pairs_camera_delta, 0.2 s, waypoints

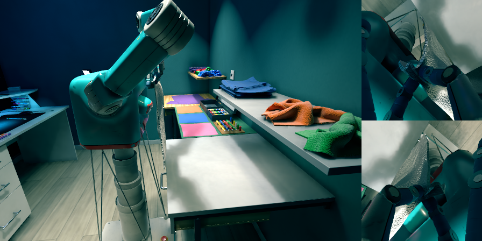R -108 -155 755, 6 94 33, -99 2 12, 2, tips 0 -6 122, 81 0 120, 0 9 123, -75 0 122. L -121 -225 950, 6 94 33, 97 -14 22, 4, tips 0 4 122, 75 0 122, 0 -13 122, -76 0 122. Base. Camera 1298, -3 -94 -33

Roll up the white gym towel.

R: position x=+0 y=+0 z=+0 rotation rx=+0.0 ry=-0.1 rz=+0.0 grip=-2 thumb thumb_x=+0 thumb_y=+26 thumb_z=-21 index index_x=+4 index_y=+0 index_z=-3 middle middle_x=+0 middle_y=-37 middle_z=-35 ring ring_x=+0 ring_y=+0 ring_z=+0 | L: position x=+0 y=+0 z=+0 rotation rx=+0.0 ry=-0.1 rz=+0.0 grip=-4 thumb thumb_x=+0 thumb_y=-25 thumb_z=-21 index index_x=+1 index_y=+0 index_z=+0 middle middle_x=+0 middle_y=+35 middle_z=-29 ring ring_x=+0 ring_y=+0 ring_z=+0 | base forward=+0 left=+0 turn_left=+0.0
